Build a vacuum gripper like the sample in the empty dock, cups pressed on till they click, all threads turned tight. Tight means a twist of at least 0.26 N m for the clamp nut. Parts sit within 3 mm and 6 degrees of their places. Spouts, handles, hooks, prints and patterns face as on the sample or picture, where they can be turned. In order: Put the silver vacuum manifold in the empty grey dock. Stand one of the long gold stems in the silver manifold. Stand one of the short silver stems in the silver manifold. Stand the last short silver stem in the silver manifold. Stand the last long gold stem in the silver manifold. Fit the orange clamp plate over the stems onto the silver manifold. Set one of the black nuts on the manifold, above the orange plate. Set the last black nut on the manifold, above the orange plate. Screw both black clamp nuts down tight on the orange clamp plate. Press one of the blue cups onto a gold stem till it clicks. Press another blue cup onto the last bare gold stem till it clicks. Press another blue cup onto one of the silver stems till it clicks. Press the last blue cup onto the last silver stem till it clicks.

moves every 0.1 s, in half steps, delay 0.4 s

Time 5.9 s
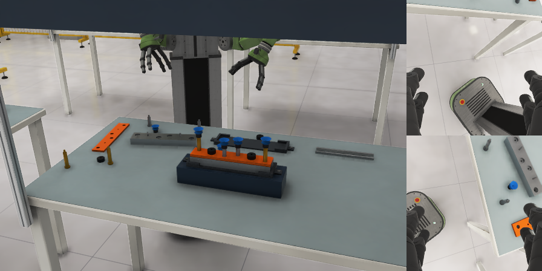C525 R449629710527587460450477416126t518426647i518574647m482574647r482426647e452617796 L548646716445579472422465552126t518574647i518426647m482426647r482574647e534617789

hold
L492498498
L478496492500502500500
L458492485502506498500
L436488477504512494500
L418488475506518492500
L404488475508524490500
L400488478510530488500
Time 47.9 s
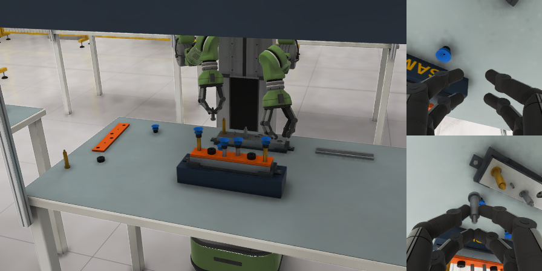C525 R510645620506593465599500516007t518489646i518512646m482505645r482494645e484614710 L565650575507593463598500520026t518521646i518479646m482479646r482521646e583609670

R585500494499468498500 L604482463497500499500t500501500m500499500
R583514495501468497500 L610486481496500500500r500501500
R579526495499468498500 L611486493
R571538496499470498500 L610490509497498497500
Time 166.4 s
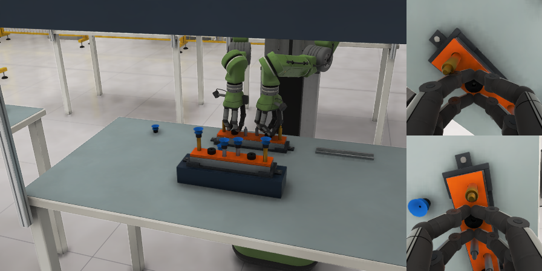C525 R530664623500600500539500592000t518489646i518503644m482506646r482493645e541612699 L561664613500600500410500457000t519506644i518494647m482493645r482506646e615611667

R501508502500564500500t500501500i500501501m500499500r500501500
R501508502500600500500t500500499m500499500r500500501
R501506502500614500500t500506497i500495498m500494497r500504498
R499504503500616500500t500519490i500478487m500474485r500520489 Lr500496499
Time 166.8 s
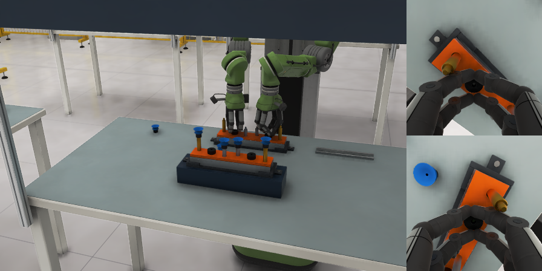C525 R530665623500600500488500599000t518491645i518502643m482505645r482494644e541610699 L561664613500600500410500457000t519506644i518494647m482493645r482506646e615611667

R499506503502616499500t500530481i500467474m500459469r500532476
R499502503502594499500t500532479i500466472m500457466r500533474
R499492503500552500500i500467473r500532475 Lr500496498
R499486503t500533480i500468474m500456466r500532476
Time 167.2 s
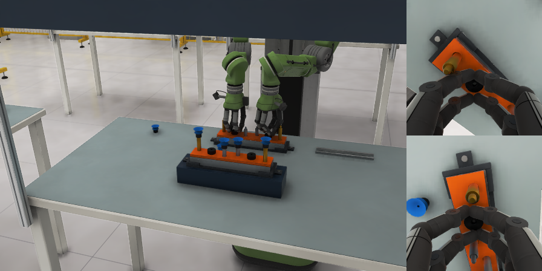C525 R530666623500600499555501583000t518489646i518500643m482508646r482498642e541612699 L561664613500600500410500457000t519506644i518494647m482493645r482506646e615611667

R499486503m500456466
Ri500466473m500456466r500533475
Rm500456466
Rt500533479r500534474
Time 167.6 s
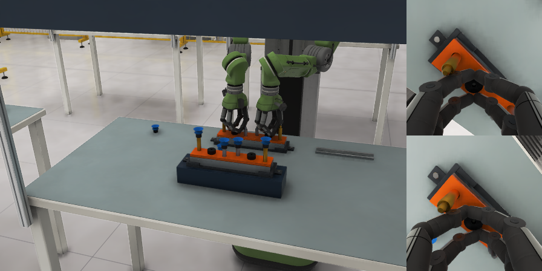C525 R530665623500600500590500544000t518489646i518498642m482508646r482500641e541614699 L561664612500600500410500457000t519506644i518494647m482493645r482506646e615611667

Ri500465472m500455465 L501500502500498500500t500501500i500502498m500502499r500498499
R500502500t500530481i500468475m500458468r500532477 L500500500500492500500t500509501i500493500m500494500r500507500
Rt500524486i500475482m500465476r500524484 L501498502500486500500t500518502i500483501m500484502r500517501
R501502502t500517491i500483490m500474485r500516491 L501498502500478500500t500519501i500480501m500481501r500520501
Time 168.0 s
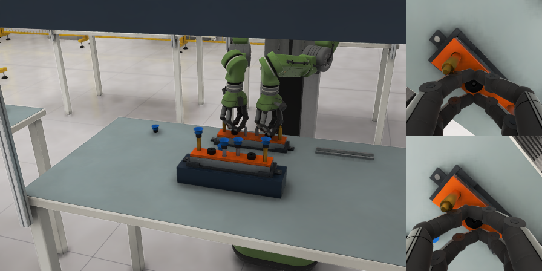C525 R530664623500600500590500543000t518490646i518498642m482507646r482500642e541613699 L561664613500600500410500457000t519506644i518494647m482493645r482506646e615611667

R503502501t500510495i500493496m500483491r500507496 L502498504500470500500t500512501
R503504501t500503498i500502501m500494497r500497501 L501498502500464500500t500504500i500493499m500493500r500507500
Rt500501499i500504502m500497498r500496502 L501498502500462500500
R501504502r500497501 L501500502500462500500t500499500i500500499
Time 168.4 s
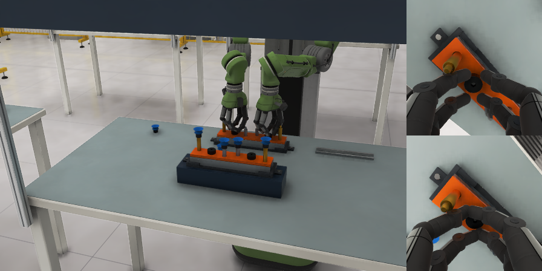C525 R530664623500600500590500543000t518490646i518498643m482507647r482499642e541613699 L561664612500600500413500451019t519519646i518484648m482484646r482515647e615611667

R501504502i500502501 L497500503501464502500m500500501
R501504502 L494498505502464504500i500501500m500501500
R501504502 L490500507503468505500m500501500r500499499
R501506502 L484502509506478508500t500499501i500501500m500501500
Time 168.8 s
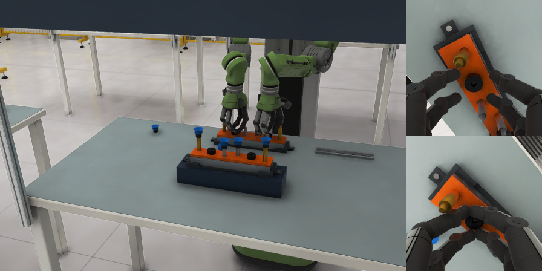C525 R530665623500600500590500543000t518489646i518502644m482507646r482494644e541614699 L561664613500600500429500429036t519526646i518474647m482474646r482526647e615611667

Rm500497499 L483506510507488510500m500501500r500499500
R501508502 L490510507503494507500
Rr500502500 L497510503
hold
